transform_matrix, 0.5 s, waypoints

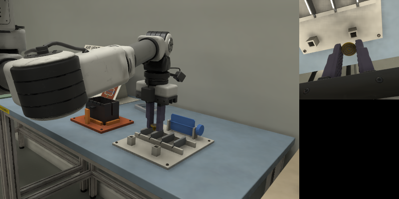R 509 -297 97, 1 0 -100, -9 -100 0, 24. Base. Camera -67 -678 346, 79 56 -25, 58 -81 4
matrix: 0.996 -0.091 0.014 0.509 -0.091 -0.996 -0.004 -0.297 0.015 0.003 -1.000 0.097; gripper: 0.024
base: 0.000 0.000 0.000

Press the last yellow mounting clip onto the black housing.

matrix: 0.996 -0.091 0.012 0.528 -0.091 -0.996 -0.002 -0.181 0.012 0.001 -1.000 0.130; gripper: 0.000
